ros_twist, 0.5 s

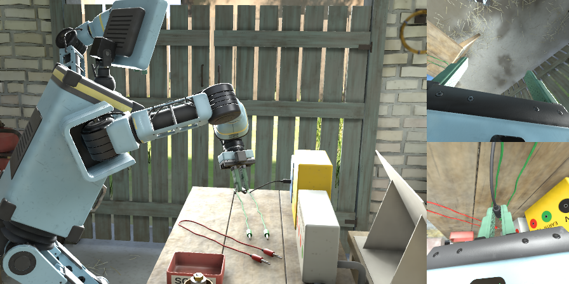R 520 -212 86, -2 -53 -85, 100 -2 -1, 13. L 328 322 432, 0 0 -100, 0 100 0, 110. Base. Camera -170 -1540 588, 39 89 -23, 92 -40 1

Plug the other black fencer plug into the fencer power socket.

right_twist: {linear: {x: 0.094, y: -0.022, z: 0.001}, angular: {x: 0.01, y: -0.01, z: 1.12}}
right_gripper: {position: 0.000}
left_twist: {linear: {x: 0.000, y: 0.000, z: 0.000}, angular: {x: 0.00, y: 0.00, z: 0.00}}
left_gripper: {position: 0.110}
cmd_vel: {linear: {x: 0.000, y: 0.000}, angular: {z: 0.000}}
